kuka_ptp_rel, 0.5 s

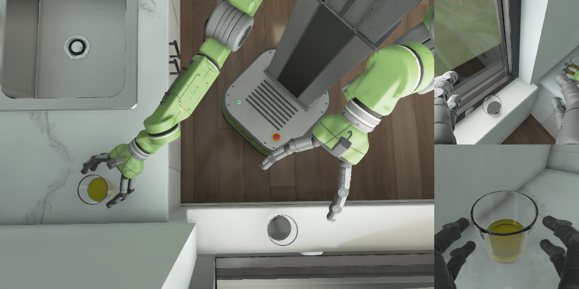R joints -11 -8 62 38 138 37 -64, 739 -147 55, 90 -12 -42, -13 -99 0, 98, tips 19 -58 147, 18 57 147, -18 56 147, -18 -54 147. L joints -17 -44 90 122 100 144 -149, 414 193 370, 84 13 -52, 9 -99 -10, 126, tips 18 74 147, 18 -74 147, -18 -74 147, -18 74 147. Torso joints 750. Camera 527 82 1016, -9 -8 -99, -70 72 1

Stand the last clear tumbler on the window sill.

R: PTP_REL {A1 0.76, A2 6.74, A3 -5.45, A4 -3.90, A5 -0.56, A6 -2.90, A7 2.40}
R: GRIP(85.0)
R: SET_thumb({thumb_x 0.0, thumb_y 4.8, thumb_z 0.0})
R: SET_index({index_x 0.0, index_y -5.8, index_z -0.1})
R: SET_middle({middle_x 0.0, middle_y -5.8, middle_z -0.1})
R: SET_ring({ring_x 0.0, ring_y 7.3, ring_z -0.1})
L: PTP_REL {A1 -0.07, A2 -0.10, A3 0.04, A4 0.09, A5 -0.08, A6 0.02, A7 -0.01}
